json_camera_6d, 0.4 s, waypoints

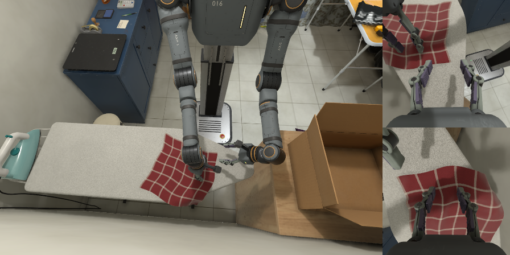R 54 208 836, 23 49 84, -38 84 -39, 52. L 158 121 839, -65 9 75, 34 -85 39, 66. Camera 1763, -3 -43 -90
{"right": {"position": [0.054, 0.208, 0.836], "rotation": [0.895, 0.231, -0.381, -0.382, 0.838, -0.389], "gripper": 0.052}, "left": {"position": [0.158, 0.121, 0.839], "rotation": [-0.677, -0.512, -0.529, 0.338, -0.854, 0.395], "gripper": 0.066}}

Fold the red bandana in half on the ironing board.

{"right": {"position": [-0.011, 0.135, 0.846], "rotation": [0.885, 0.219, -0.410, -0.386, 0.839, -0.384], "gripper": 0.055}, "left": {"position": [0.149, 0.121, 0.847], "rotation": [-0.668, -0.520, -0.531, 0.353, -0.851, 0.390], "gripper": 0.066}}
